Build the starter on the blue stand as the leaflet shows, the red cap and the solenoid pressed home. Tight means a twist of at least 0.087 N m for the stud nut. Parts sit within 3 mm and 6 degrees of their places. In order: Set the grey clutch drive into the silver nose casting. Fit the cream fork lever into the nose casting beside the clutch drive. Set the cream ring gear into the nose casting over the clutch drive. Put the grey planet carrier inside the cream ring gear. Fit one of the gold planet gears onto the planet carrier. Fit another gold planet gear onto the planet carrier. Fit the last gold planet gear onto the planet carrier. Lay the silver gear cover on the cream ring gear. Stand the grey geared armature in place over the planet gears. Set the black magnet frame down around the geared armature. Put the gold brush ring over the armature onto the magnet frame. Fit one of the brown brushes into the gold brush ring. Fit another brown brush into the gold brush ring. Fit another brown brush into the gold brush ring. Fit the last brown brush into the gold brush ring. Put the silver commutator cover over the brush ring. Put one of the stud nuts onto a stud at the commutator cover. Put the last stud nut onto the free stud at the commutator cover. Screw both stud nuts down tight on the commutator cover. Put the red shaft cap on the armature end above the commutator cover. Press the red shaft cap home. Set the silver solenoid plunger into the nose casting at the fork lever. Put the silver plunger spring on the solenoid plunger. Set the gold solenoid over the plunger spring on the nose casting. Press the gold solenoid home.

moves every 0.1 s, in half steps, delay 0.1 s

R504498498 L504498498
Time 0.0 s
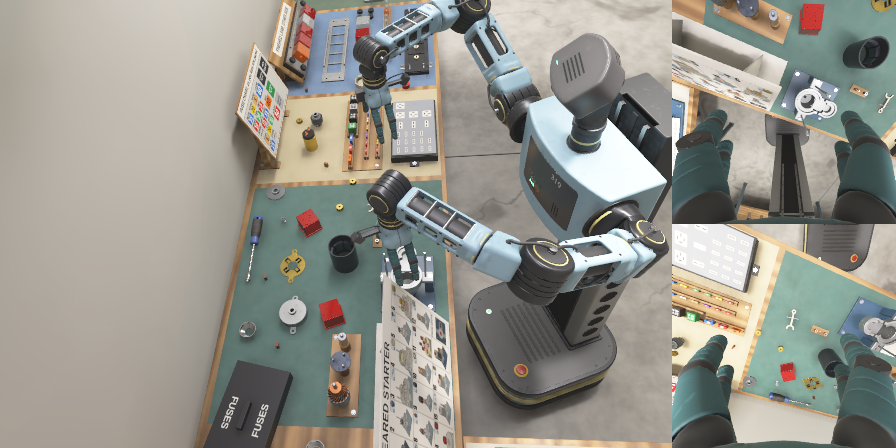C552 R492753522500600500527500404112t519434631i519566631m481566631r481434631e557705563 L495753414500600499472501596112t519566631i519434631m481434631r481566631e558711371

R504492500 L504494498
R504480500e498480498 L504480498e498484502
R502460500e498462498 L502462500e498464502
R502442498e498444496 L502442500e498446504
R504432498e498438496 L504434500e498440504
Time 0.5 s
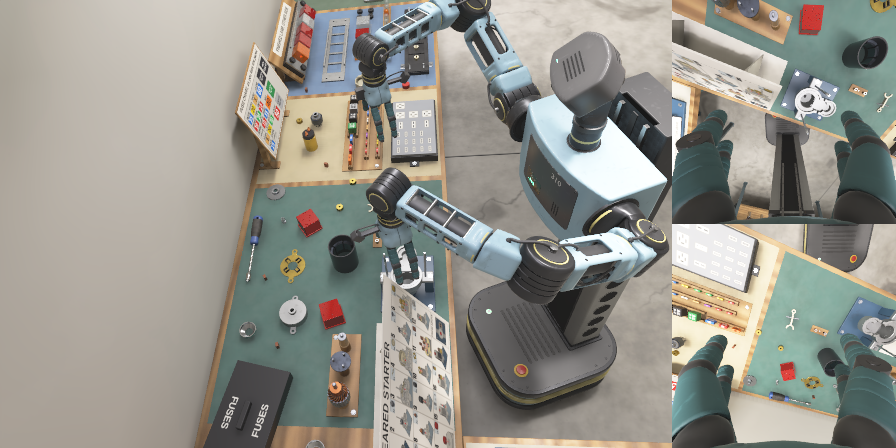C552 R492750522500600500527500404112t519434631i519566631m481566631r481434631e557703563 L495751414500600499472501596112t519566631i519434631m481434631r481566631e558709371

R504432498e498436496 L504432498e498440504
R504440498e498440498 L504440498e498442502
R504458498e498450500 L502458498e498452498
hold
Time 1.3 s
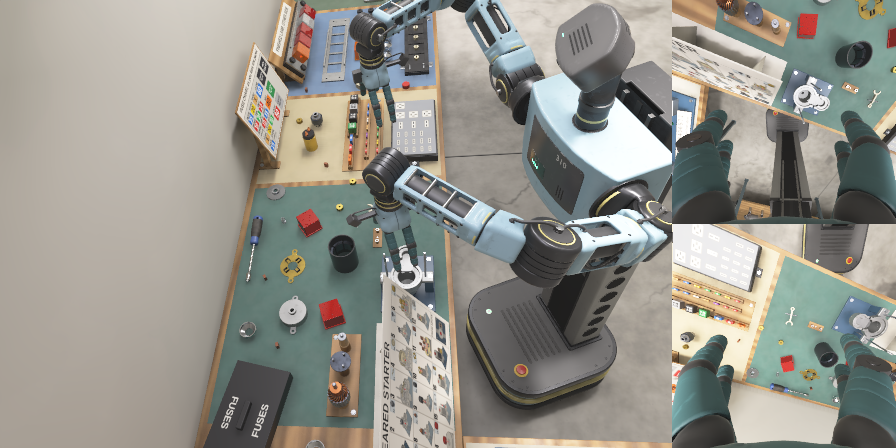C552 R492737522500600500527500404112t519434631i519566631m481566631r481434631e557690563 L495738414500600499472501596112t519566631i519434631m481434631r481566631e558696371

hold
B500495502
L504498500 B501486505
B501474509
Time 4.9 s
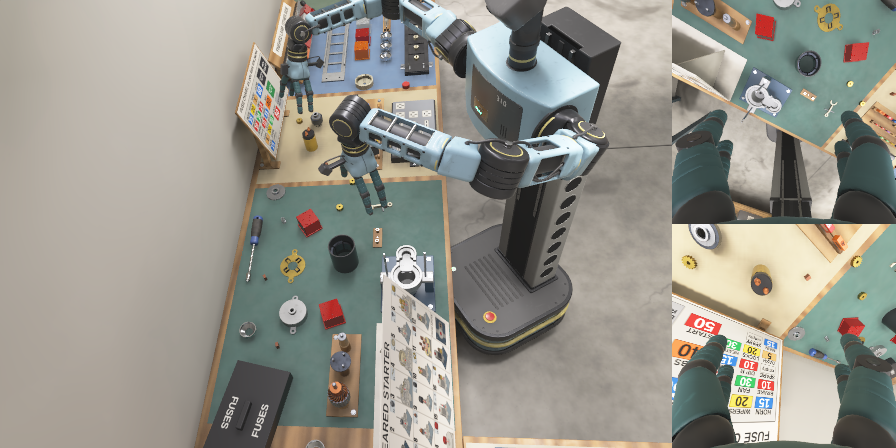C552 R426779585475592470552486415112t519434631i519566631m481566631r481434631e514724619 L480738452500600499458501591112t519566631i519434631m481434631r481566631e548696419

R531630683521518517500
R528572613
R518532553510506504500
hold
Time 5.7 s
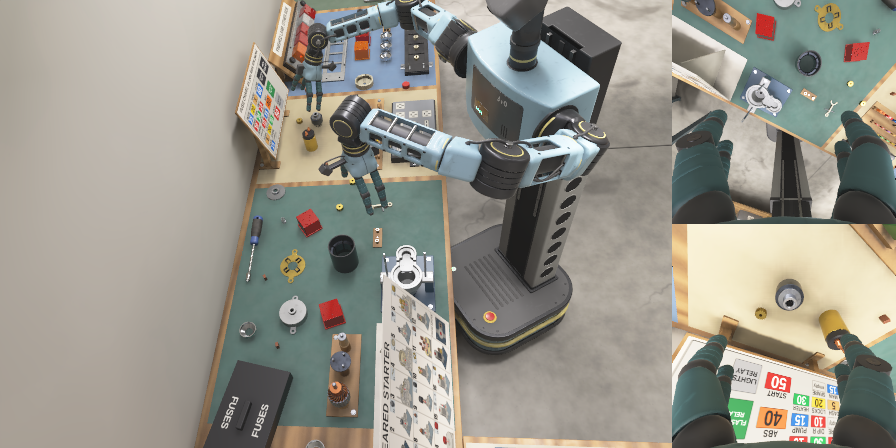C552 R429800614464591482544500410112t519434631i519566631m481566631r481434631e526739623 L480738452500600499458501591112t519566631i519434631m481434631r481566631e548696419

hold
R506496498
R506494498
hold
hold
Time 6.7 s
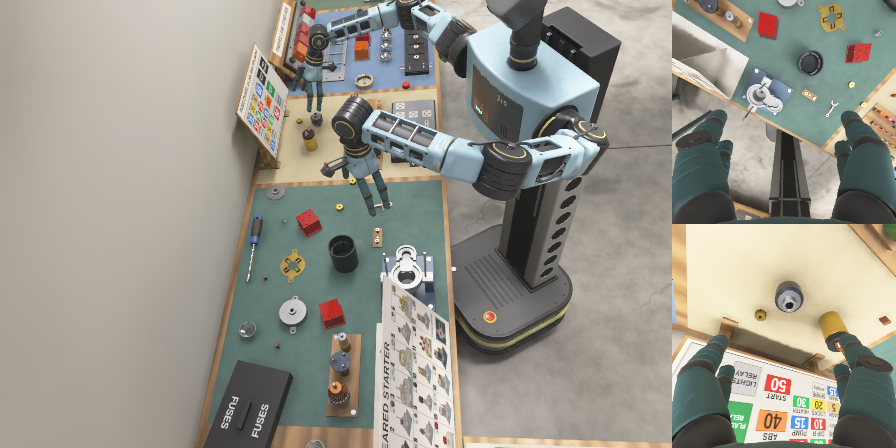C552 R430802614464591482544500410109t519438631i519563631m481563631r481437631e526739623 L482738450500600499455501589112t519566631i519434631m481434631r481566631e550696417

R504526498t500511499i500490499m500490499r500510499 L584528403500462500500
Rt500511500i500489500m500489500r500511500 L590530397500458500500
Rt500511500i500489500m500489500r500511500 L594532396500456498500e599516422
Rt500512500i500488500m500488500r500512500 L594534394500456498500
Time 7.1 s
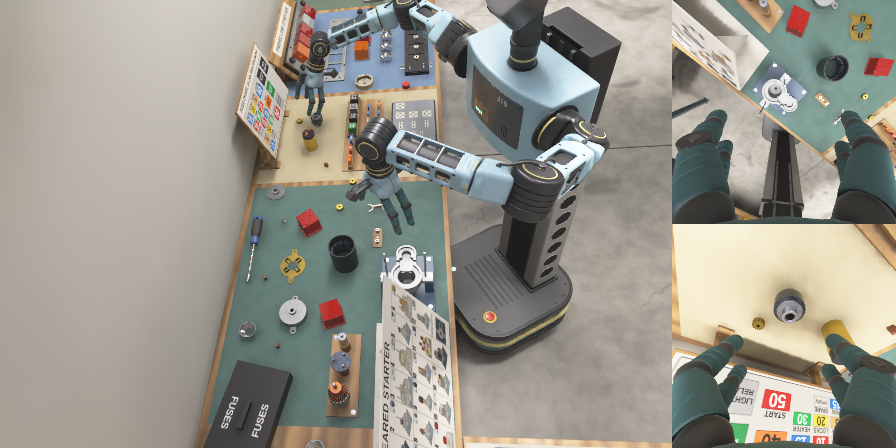C552 R430808614464592482544500410080t519453631i519549631m481549631r481451631e525738623 L493742437499600499439500579112t519566631i519434631m481434631r481566631e562698403

Rt500512500i500489500m500489500r500511500 L594534394500456498500
Rt500512500i500489500m500489500r500511500 L594532394500456498500
Rt500511500i500488500m500488500r500512500 L594532394500454498500
Rt500505500i500489500m500489500r500511500 L594532394500454498500
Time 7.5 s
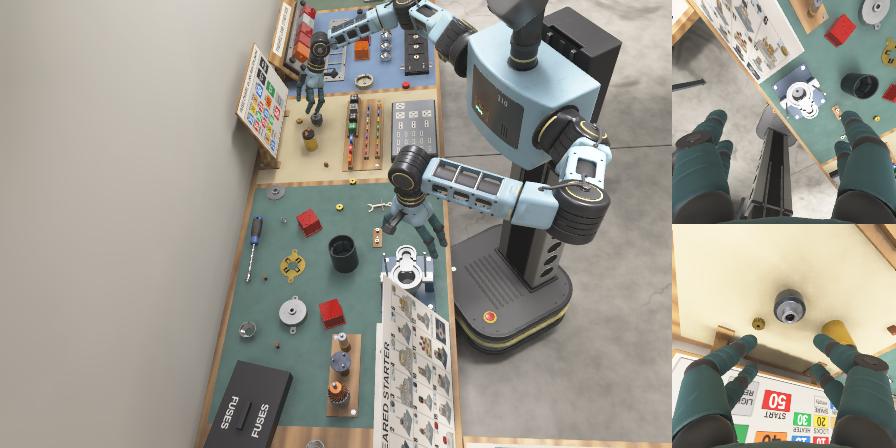C552 R430808614464591482544500410053t519467631i519536631m481536631r481464631e524738623 L507748420500600499422500562112t519566631i519434631m481434631r481566631e579702392

Rt500504500i500495500m500495500r500505500 L594532392500454498500
Ri500498499m500498499r500502499 L594534392500456498500
Rt500509498i500489497m500489497r500511497 L594534392500456500500
Rt500501500i500498500m500498500r500502500 L594534394500456500500
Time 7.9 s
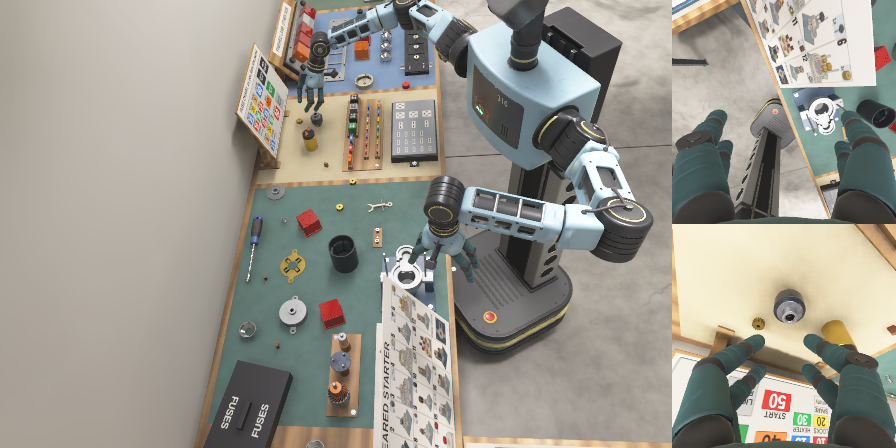C552 R430808614464592482544500410037t519474631i519528631m481528631r481472631e524738623 L523753401500600500408500538112t519566631i519434631m481434631r481566631e600712386

L588532399498458498500
L582528409498462498500
L567522424498472498500
R502500500 L550516442498482498500
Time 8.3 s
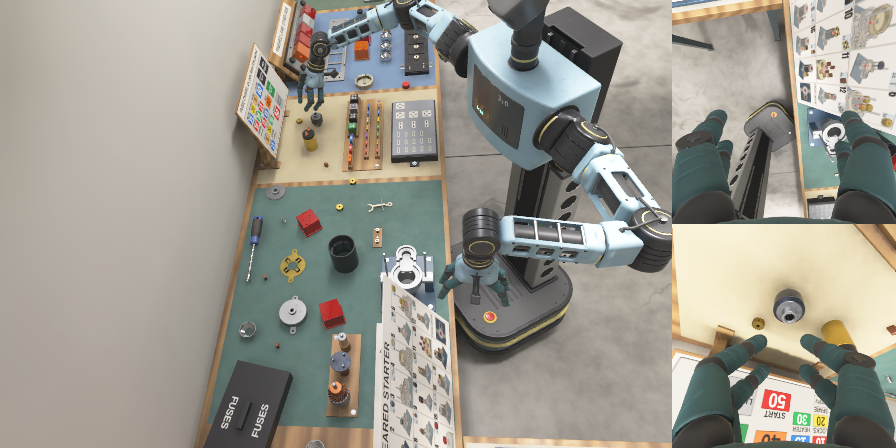C552 R430808614464591482544500410033t519475631i519525631m481525631r481475631e524738623 L535758387500600501402499519112t519566631i519434631m481434631r481566631e611718386

L531510463
hold
L508502492500498500500
L504500498
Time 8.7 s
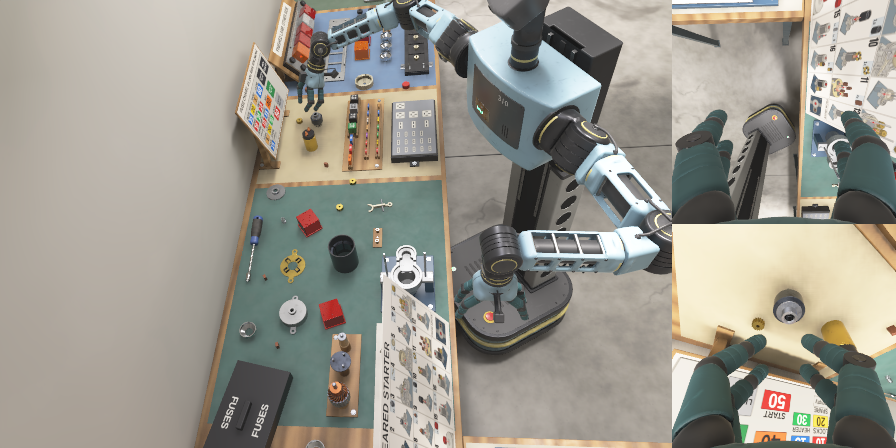C552 R430808614464592483544500410034t519475631i519525631m481525631r481475631e524738623 L541760380500600500401500511112t519566631i519434631m481434631r481566631e616721386

hold
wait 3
L504498500
R500500500
hold
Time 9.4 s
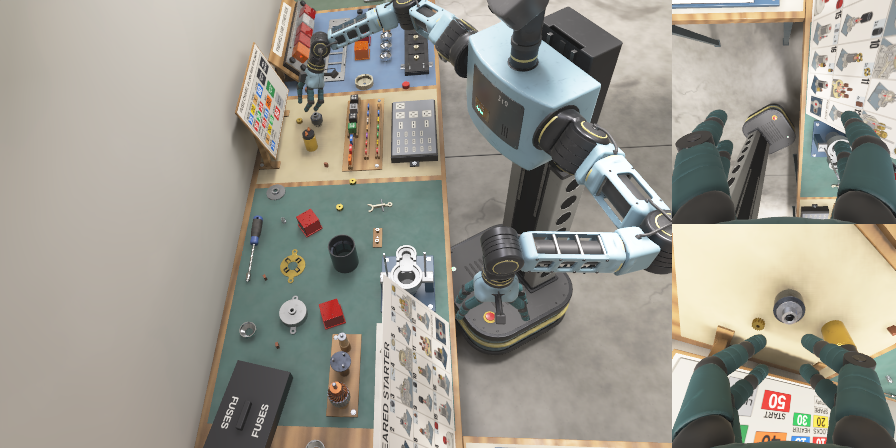C552 R430808614464592483544500410034t519475631i519525631m481525631r481475631e524738623 L542760380500600500401500511112t519566631i519434631m481434631r481566631e616721386

hold
R502498500 L502500500
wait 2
R506512494
R508526490
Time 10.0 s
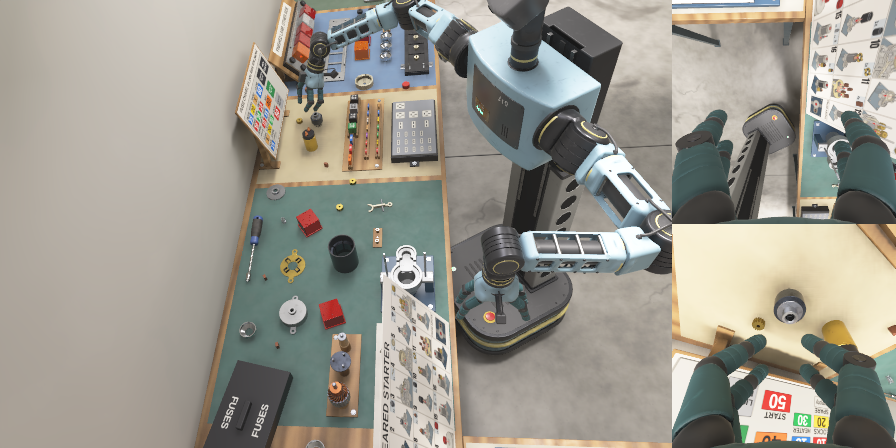C552 R430808614464592483544500410034t519475631i519525631m481525631r481475631e524738623 L542760380500600500401500511112t519566631i519434631m481434631r481566631e617721386

R508540488498500500500
R506548490
R506544496
R504534500
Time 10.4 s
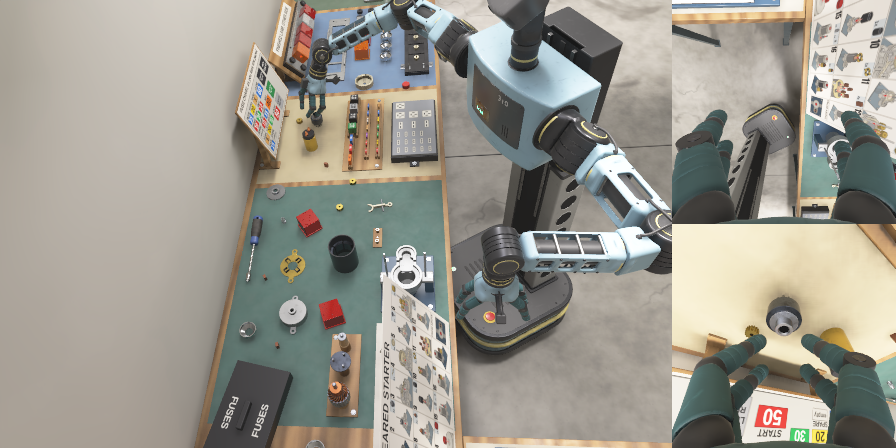C552 R431815612464591482544500410034t519475631i519525631m481525631r481475631e523737622 L542760380500600500401500511112t519566631i519434631m481434631r481566631e617721386

R504520502
hold
hold
hold
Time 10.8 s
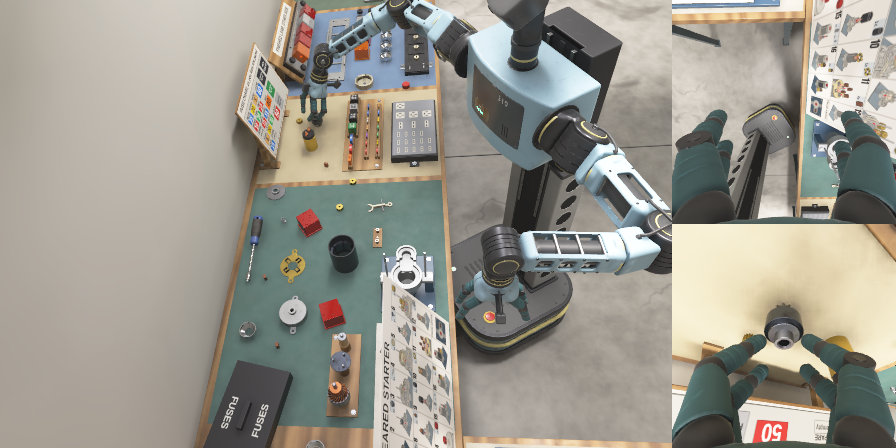C552 R431818612464591482544500410034t519475631i519525631m481525631r481475631e520735621 L542760380500600500401500511112t519566631i519434631m481434631r481566631e617721386

hold
Rt500506500i500494500m500494500r500506500
Rt500512500i500488500m500488500r500512500
Rt500512500i500487500m500487500r500513500
Rt500506498i500490497m500490497r500510497
Rt500513494i500480491m500480491r500520491
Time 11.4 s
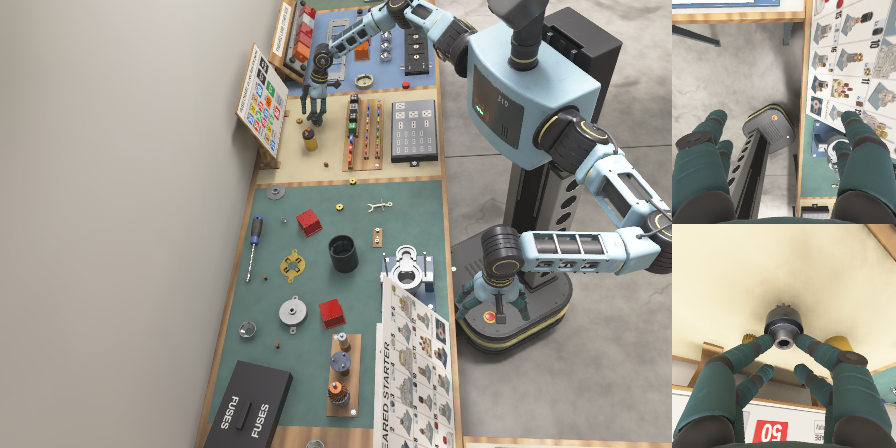C552 R431818612464591482544500410017t519484632i519517632m481517631r481483631e520735621 L542760380500600500401500511112t519566631i519434631m481434631r481566631e617721386

Rt500519490i500471484m500474485r500526485
Rt500514494i500480491m500486493r500514493
R502496500t500510496i500485493m500496498r500504498
R504492500
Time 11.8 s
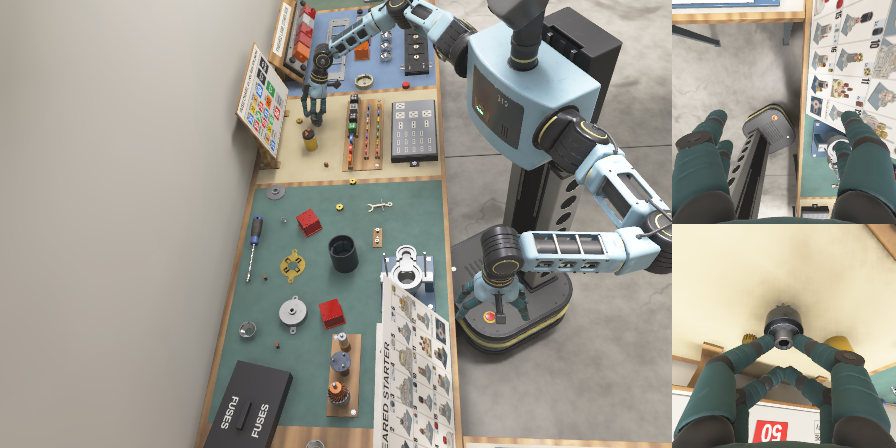C552 R431818612464591482544500410015t519484630i519516631m481505627r481495627e520735621 L542760380500600500401500511112t519566631i519434631m481434631r481566631e617721386

R502480498
R502468498t500511496i500483493m500494497r500506497
R502458500t500509497i500485494m500495498r500505498
R504454500
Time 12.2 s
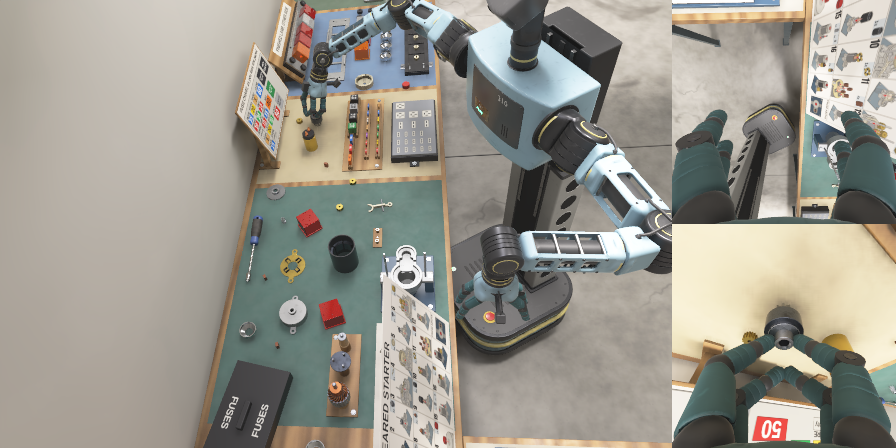C552 R431816612464591482544499410015t519484630i519516631m481506627r481494627e522736622 L542760380500600500401500511112t519566631i519434631m481434631r481566631e617722386

R504464500t500512495i500481492m500492496r500508496
Rt500514494i500478490m500489494r500511494
Rt500516492i500475487m500486492r500514492
R502494500t500518491i500472485m500483490r500517490
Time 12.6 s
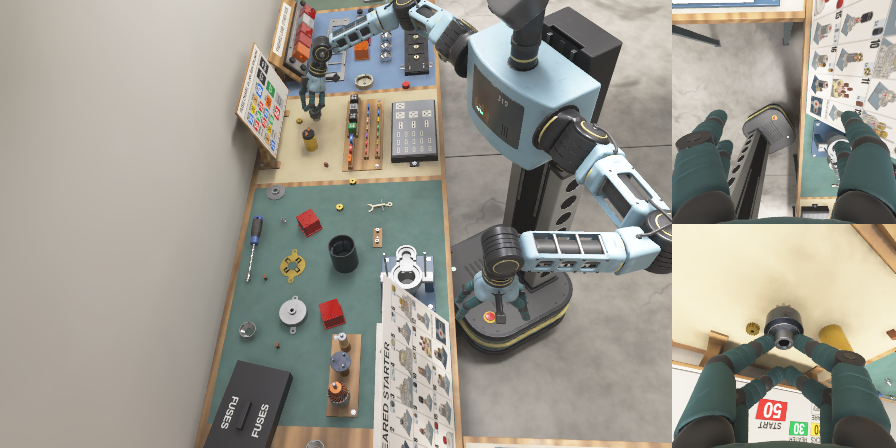C552 R431811612464591482544500410015t519484630i519516631m481506627r481494627e524738623 L542760380500600500401500511112t519566631i519434631m481434631r481566631e617721386

Rt500520490i500469482m500481488r500519488
Rt500521489i500467481m500480487r500520487
hold
Re506520498
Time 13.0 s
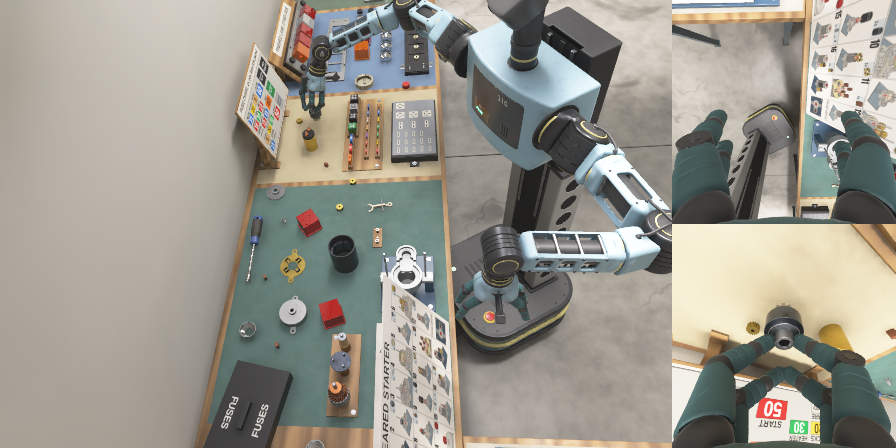C552 R431811612464591482544500410015t519485630i519516631m481505627r481495627e525738623 L542760380500600500401500511112t519566631i519434631m481434631r481566631e617721386

Re510542494
Re514564489
Re513574482
Re511578476
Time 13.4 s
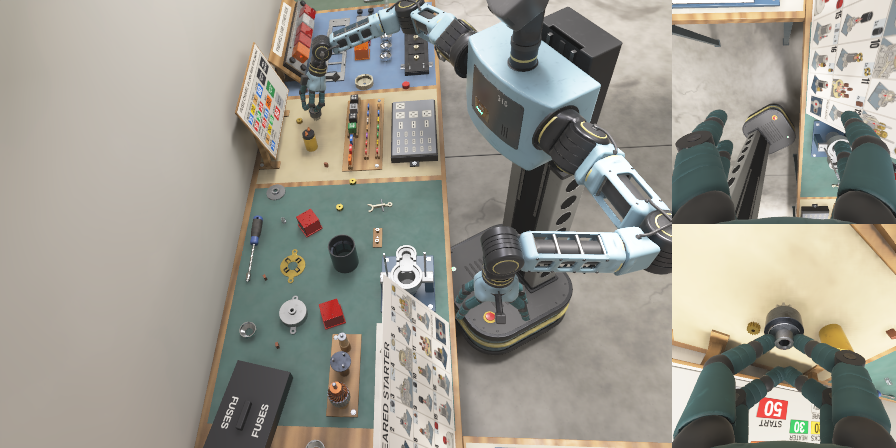C552 R431811612464591482544500410015t519485630i519516631m481505627r481495627e526743622 L542760380500600500401500511112t519566631i519434631m481434631r481566631e617722386

Re507578470
Re503578464
R502480498e499556470
R502454496
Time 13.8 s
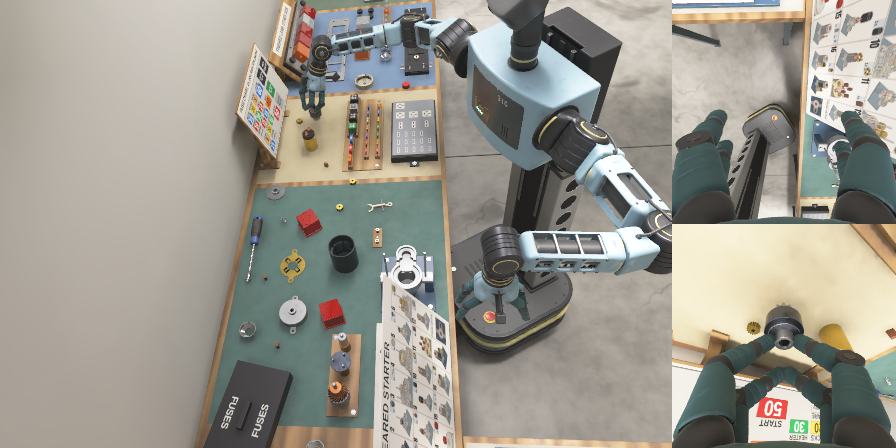C552 R431811612464591482544500410015t519485630i519516631m481505627r481495627e527756618 L542760380500600500401500511112t519566631i519434631m481434631r481566631e617722386

R506420488502496500500
R513394476500490500500
R524392447500484500500
R535404415500480500500
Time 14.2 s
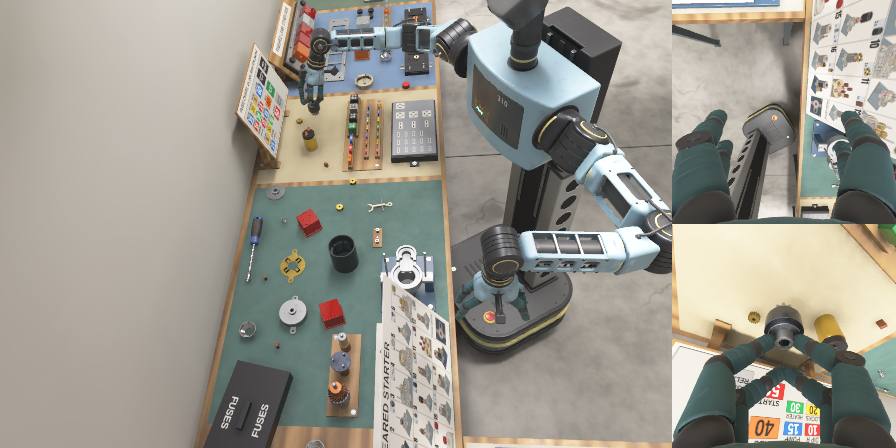C552 R431801611464591481546500411015t519485630i519516631m481505627r481495627e528758617 L542760380500600500401500511112t519566631i519434631m481434631r481566631e617722386

R544428388500478500500
R551450370500478500500
R553464362500476500500
R555470358498476500500
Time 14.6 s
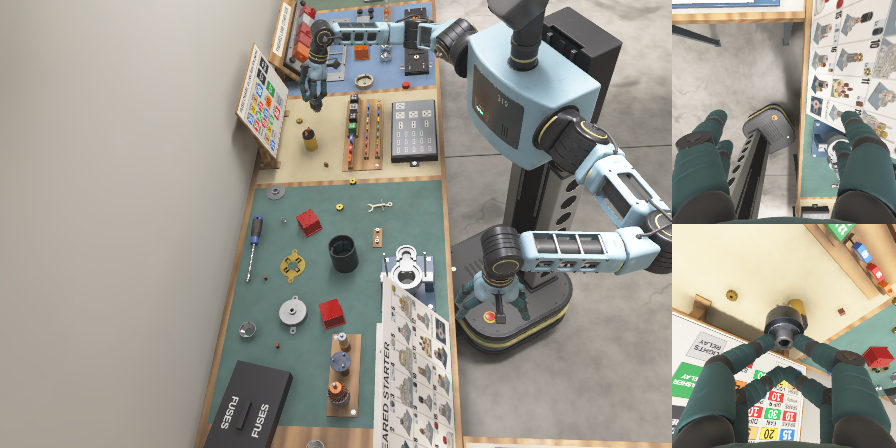C552 R437789596466591478555501416015t519485630i519516631m481505627r481495627e529757618 L542760380500600500401500511112t519566631i519434631m481434631r481566631e617722386

R555472358498476498500
R558474356498476498500
R557474358498476498500
R557474358498476500500
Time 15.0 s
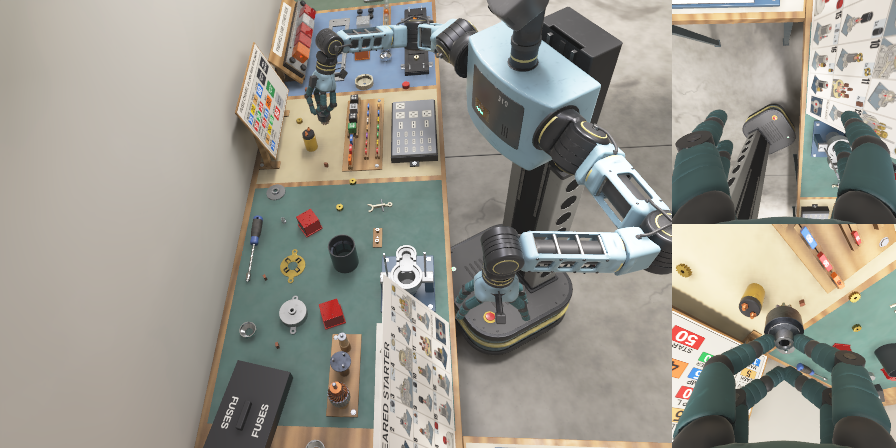C552 R446784571469592474566501425015t519485630i519516631m481505627r481495627e528756618 L542760380500600500401500511112t519566631i519434631m481434631r481566631e617722386

R558474356498476500500
R558474356498476498500
R558474356498476498500e430438489
R557474362496476498500e427464471
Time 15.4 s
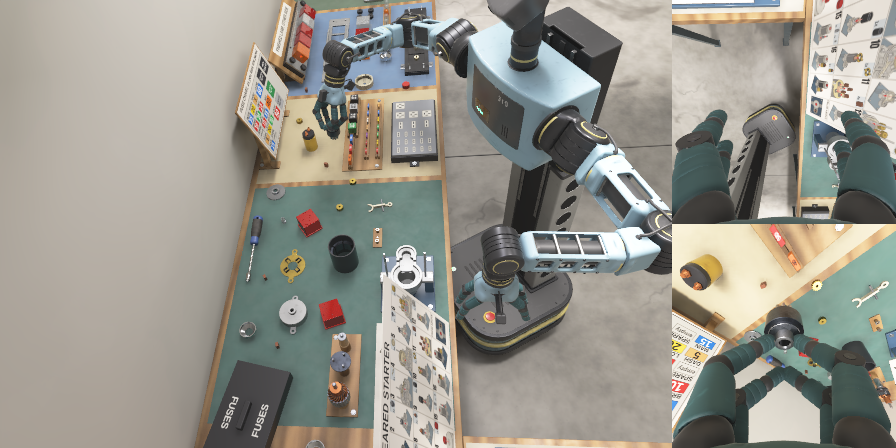C552 R453780551472591471573501432015t519485630i519516631m481505627r481495627e522752618 L542760380500600500401500511112t519566631i519434631m481434631r481566631e617722386

R557474364496478498500e424504447
R557474362496478498500e421540423
R557474360498476500500
R558472356498476500500
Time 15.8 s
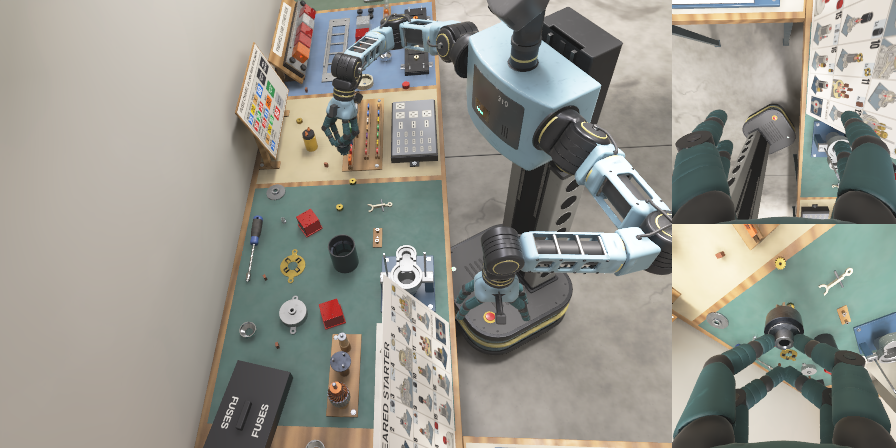C552 R463776527477591467582499442015t519485630i519516631m481505627r481495627e507752607 L542760380500600500401500511112t519566631i519434631m481434631r481566631e617722386

R557472358500476500500
R555472358500476500500
R557472360500476500500
R557472360498476500500
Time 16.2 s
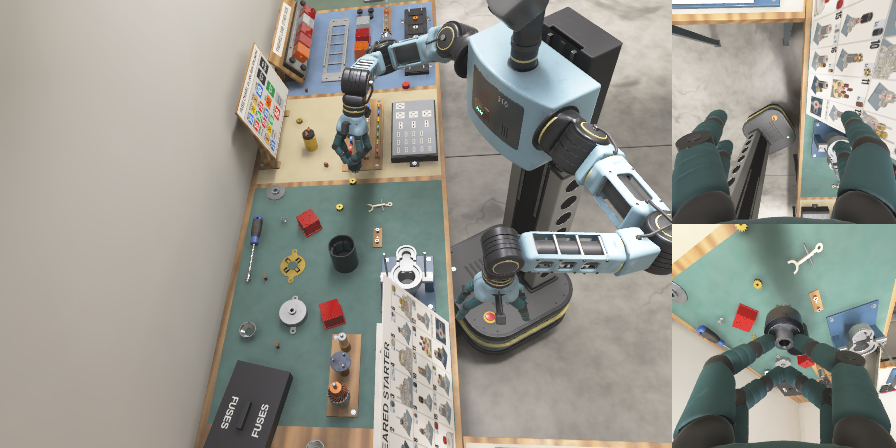C552 R470773507481591465588500452015t519485630i519516631m481505627r481495627e498758592 L542760380500600500401500511112t519566631i519434631m481434631r481566631e617722387

R557470360498476500500e453490368
R555472362498478500500e461476372
R555472362498478500500
R553472364498478500500
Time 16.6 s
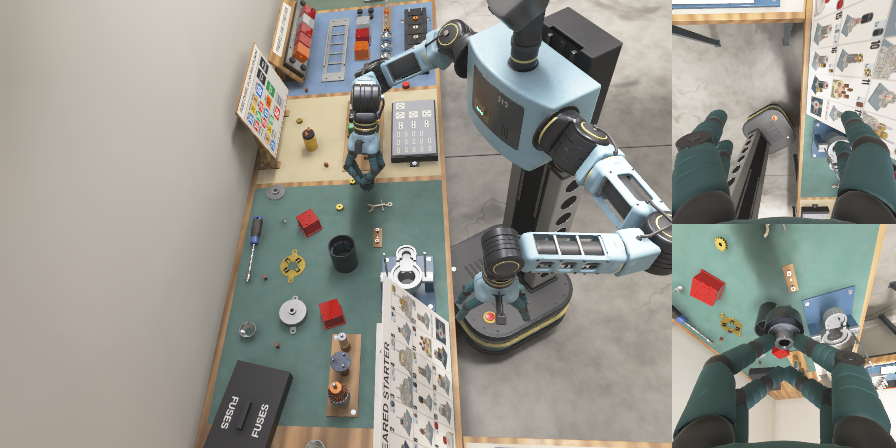C552 R479769484486592462593500463015t519485630i519516631m481505627r481495627e490758570 L542760379500600500401500511112t519566631i519434631m481434631r481566631e617722387

R553474364498478500500
R553476362498478500500
R555480362498478498500
R555484362498478498500
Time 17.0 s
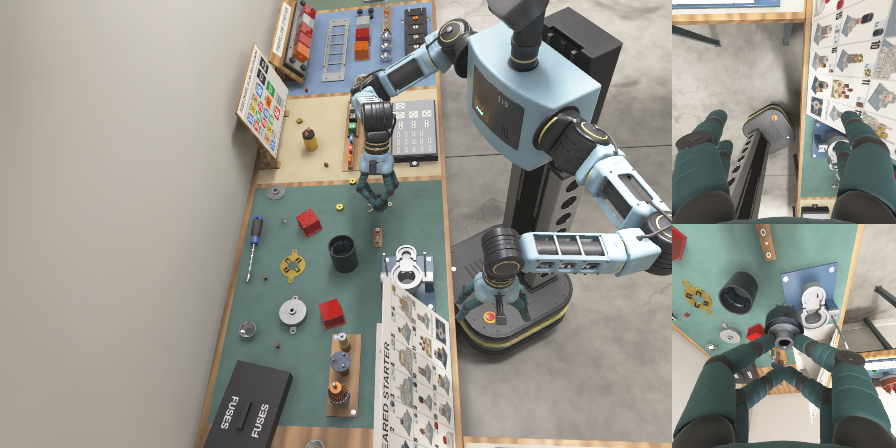C552 R487765462490592461597500475015t519485630i519516631m481505627r481495627e488753549 L542760379500600500401500511112t519566631i519434631m481434631r481566631e617721387

R553494368498478500500
R549506378496480500500
R540520401496484500500
R529530431
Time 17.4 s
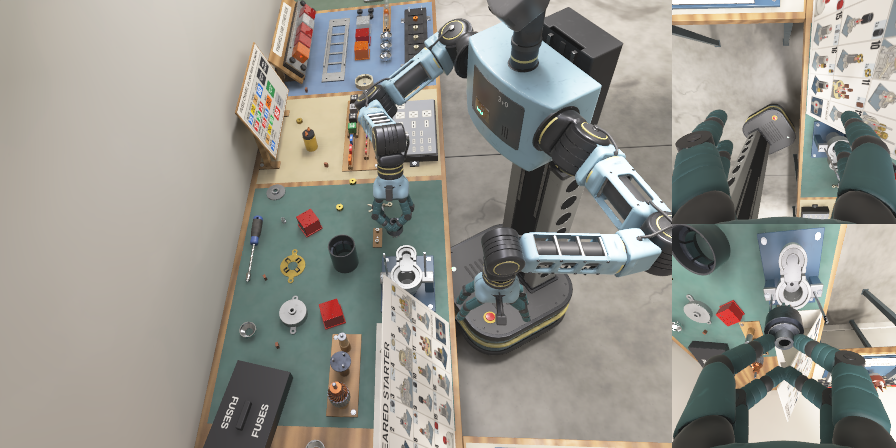C552 R495764440495592461599499486015t519485630i519516631m481505627r481495627e492748530 L542760379500600500401500511112t519566631i519434631m481434631r481566631e617721387

R516526461498494500500
R507518482
hold
hold
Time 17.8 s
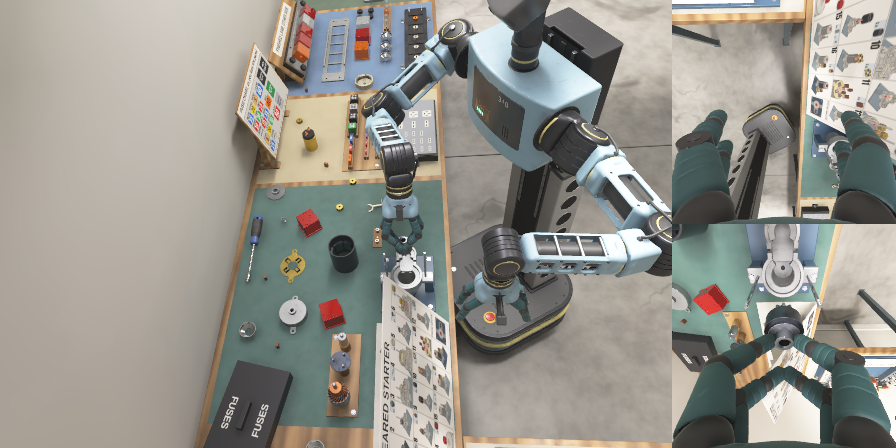C552 R499768431497592460600499491015t519485630i519516631m481505627r481495627e496747524 L542760379500600500401500511112t519566631i519434631m481434631r481566631e617721387

hold
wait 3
R500498506
R500496508
hold
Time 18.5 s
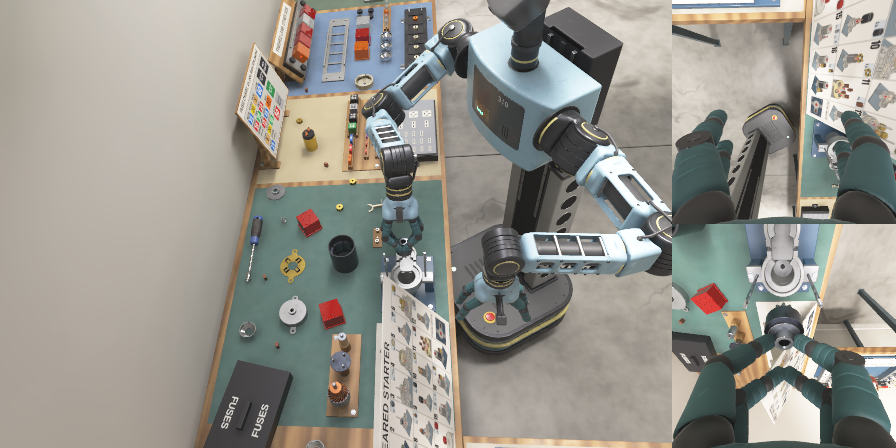C552 R499769430497591459600499491015t519485630i519516631m481505627r481495627e496747524 L542760379500600500401500511112t519566631i519434631m481434631r481566631e617721387

hold
hold
R502524504
R502552506
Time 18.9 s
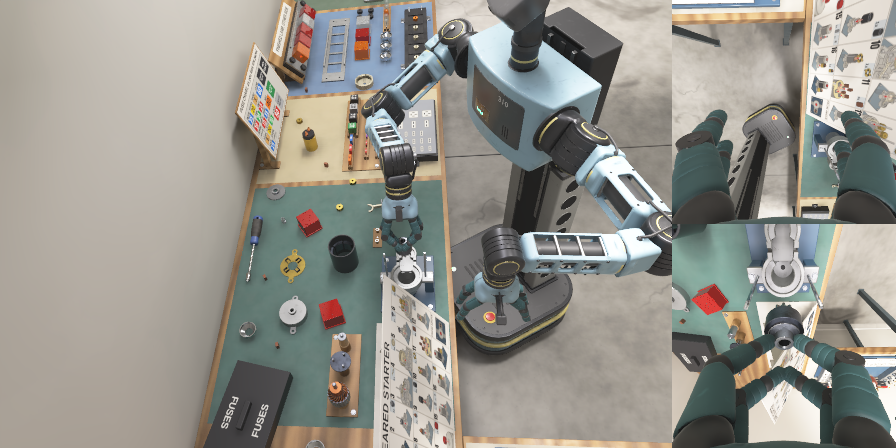C552 R499769431497591459600499491015t519485630i519516631m481505627r481495627e496747524 L542760379500600500401500511112t519566631i519434631m481434631r481566631e617721387

R502588506
R500612508
R500624508498500498500
R502622508
